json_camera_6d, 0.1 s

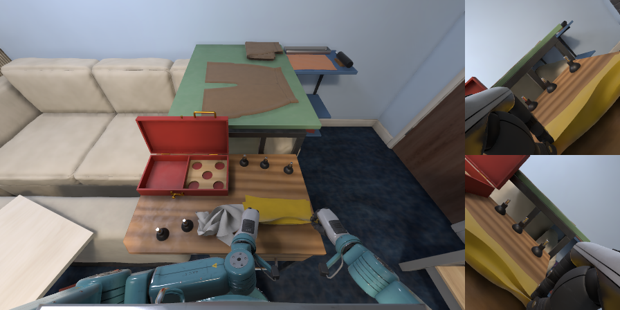R 283 230 598, -3 33 94, -6 -94 32, 0, tips 15 37 125, 17 50 125, 6 45 63. L 64 230 597, 7 33 94, -17 93 -32, 0, tips 14 -39 124, 17 -51 126, 6 -45 63. Base. Head 0 50. Camera 1351, 0 -64 -76
{"right": {"position": [0.283, 0.230, 0.598], "rotation": [-0.998, 0.052, -0.046, -0.064, -0.944, 0.325], "gripper": 0.000, "thumb": [0.015, 0.037, 0.125], "index": [0.017, 0.050, 0.125], "middle": [0.006, 0.045, 0.063]}, "left": {"position": [0.064, 0.230, 0.597], "rotation": [0.983, 0.135, -0.121, -0.167, 0.933, -0.319], "gripper": 0.000, "thumb": [0.014, -0.039, 0.124], "index": [0.017, -0.051, 0.126], "middle": [0.006, -0.045, 0.063]}, "base": [0.000, 0.000, 0.000], "head": [-0.001, 0.871]}

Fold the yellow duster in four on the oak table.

{"right": {"position": [0.283, 0.260, 0.598], "rotation": [-0.998, 0.054, -0.044, -0.064, -0.957, 0.283], "gripper": 0.000, "thumb": [0.018, 0.061, 0.116], "index": [0.021, 0.031, 0.117], "middle": [0.006, 0.045, 0.064]}, "left": {"position": [0.063, 0.259, 0.596], "rotation": [0.983, 0.139, -0.116, -0.167, 0.944, -0.286], "gripper": 0.000, "thumb": [0.017, -0.058, 0.117], "index": [0.021, -0.031, 0.117], "middle": [0.006, -0.045, 0.063]}, "base": [0.000, 0.000, 0.000], "head": [-0.001, 0.871]}
